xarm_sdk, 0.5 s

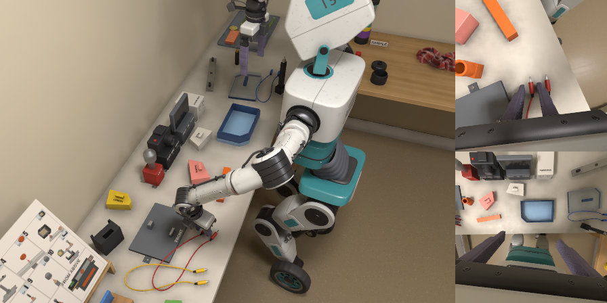R 303 28 1163, 0 0 -100, 0 -100 0, 128. L 233 519 795, -2 -25 -97, -99 10 0, 30. Base. Camera -175 1104 1928, 33 -61 -72, -88 -48 0
right.set_servo_cartesian([303.2, 27.7, 1162.9, -179.9, 0.0, 0.0])
right.set_gripper_position(850)
left.set_servo_cartesian([233.1, 519.4, 794.7, -179.8, -14.7, -96.0])
left.set_gripper_position(201)
base.move(0.0, 0.0, 0.0)

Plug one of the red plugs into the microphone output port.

right.set_servo_cartesian([303.5, 28.2, 1162.8, -179.9, 0.0, 0.0])
left.set_servo_cartesian([233.2, 519.5, 792.7, -180.2, -15.0, -95.9])
left.set_gripper_position(1)
